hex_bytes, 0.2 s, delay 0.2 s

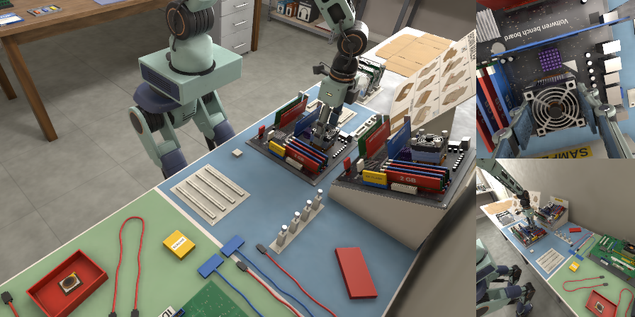R 282 571 727, 0 100 0, 68 0 73, 56. Base. Camera 630, 3 69 73, 100 -5 0

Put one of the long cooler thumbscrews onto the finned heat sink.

7FD7FB6DF80080080075D800800800
